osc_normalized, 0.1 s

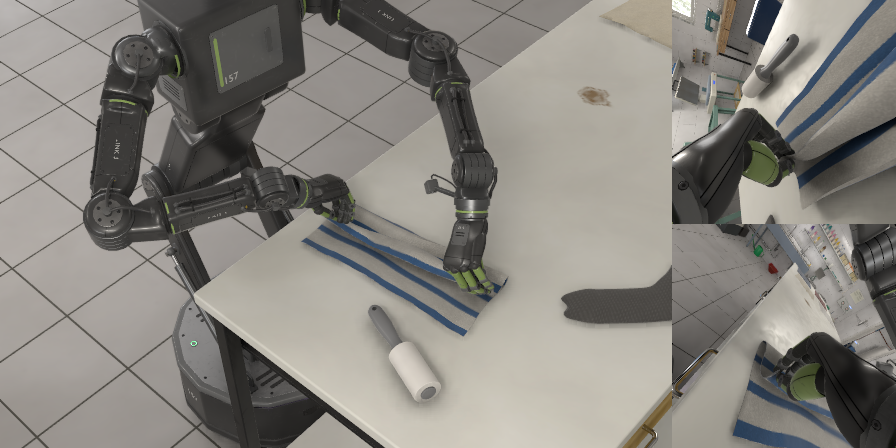R 367 -2 37, 14 25 -96, -14 96 23, 0, tips 14 46 122, 23 56 127, 4 45 125, -12 47 121, -28 49 109. L 693 72 36, 38 19 -91, -25 96 9, 0, tips 13 -31 123, 20 -44 123, 4 -45 124, -13 -47 122, -27 -49 109. Camera 1570 -860 1421, -59 42 -69, 62 78 -6

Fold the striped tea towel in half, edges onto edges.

[-0.002, -0.012, -0.006, 0.000, 0.000, 0.000, 1.00, 0.000, 0.000, 0.000, 0.000, 0.000, 0.000, 0.000, 0.000, 0.000, 0.000, 0.000, 0.000, 0.000, 0.000, 0.000, 0.009, -0.028, -0.002, 0.010, -0.016, 0.003, 1.00, 0.000, 0.000, 0.000, 0.000, 0.000, 0.000, 0.000, 0.000, 0.000, 0.000, 0.000, 0.000, 0.000, 0.000, 0.000]
